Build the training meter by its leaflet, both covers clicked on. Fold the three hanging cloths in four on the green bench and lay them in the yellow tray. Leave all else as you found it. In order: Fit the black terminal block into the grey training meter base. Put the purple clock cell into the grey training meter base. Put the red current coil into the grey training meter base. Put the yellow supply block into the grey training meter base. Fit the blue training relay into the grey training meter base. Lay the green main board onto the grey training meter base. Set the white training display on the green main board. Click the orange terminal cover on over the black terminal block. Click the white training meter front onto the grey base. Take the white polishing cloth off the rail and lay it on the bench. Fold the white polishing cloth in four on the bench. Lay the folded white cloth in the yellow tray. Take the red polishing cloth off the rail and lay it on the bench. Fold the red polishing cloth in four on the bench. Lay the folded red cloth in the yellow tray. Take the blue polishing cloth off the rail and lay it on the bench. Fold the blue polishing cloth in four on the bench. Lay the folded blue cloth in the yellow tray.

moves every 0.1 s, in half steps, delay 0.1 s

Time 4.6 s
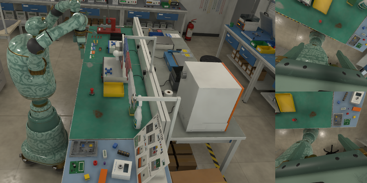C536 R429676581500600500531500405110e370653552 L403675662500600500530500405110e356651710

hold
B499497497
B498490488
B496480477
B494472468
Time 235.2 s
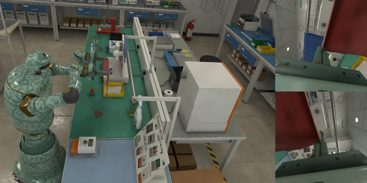C536 R469721597598515511515401502002e424711519 L463721651598515511485599499002e405774685

R503578510497500524500 L504580512496500525500
R503578510499500526500 L504580512496500525500
R504578512497500524500 L504580512497500524500e480536502
R501578512497500524500 L503578510497500524500
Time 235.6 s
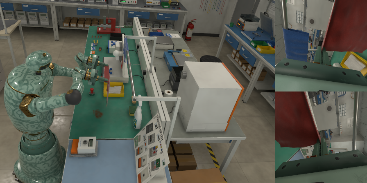C536 R470736599595530511530405503002e426715521 L464736654595530510470595497002e402779686

R503580510497500524500 L503580510497500524500
R503578510497500524500 L501578512497500524500
R501576512497500524500 L501576512497500524500
R500560510498500518500 L500560510499500520500
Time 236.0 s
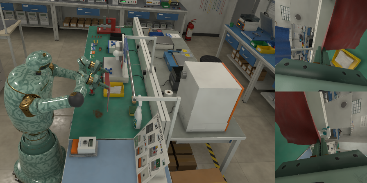C536 R470755601587548509548412505002e430723524 L464755656587548509453588495002e395787688

R499542506499500513500 L499542506499500513500e489516498
R498520501 L498520501
L500506500500498503500
hold
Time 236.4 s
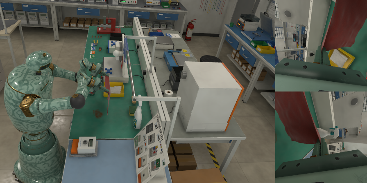C536 R470761602584553509553415505002e431726525 L464761657585553509448585494002e394790688

hold
L497498500
hold
hold
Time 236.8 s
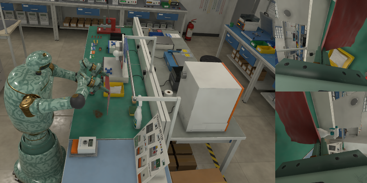C536 R470761602584553509552415506002e431726525 L464761657584553510447585494002e394790688

hold
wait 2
Le496490515
Le490466544
L499498498500502500500e485444565
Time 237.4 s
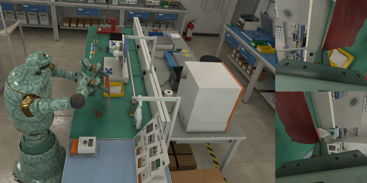C536 R470761602584553509552415505002e431726525 L464761657584553510447585494002e394789689

L498500501e481434570
L498502501e481428563
Le482426554
L497500500e482426544
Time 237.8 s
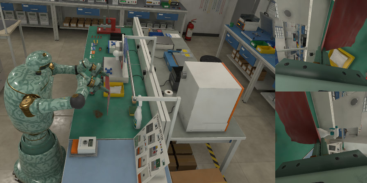C536 R470761602584553509552415506002e431726525 L465761657585553510448585494002e390776702

L497500500500500503500e483430539
L498500501e487452526
L498500501
hold
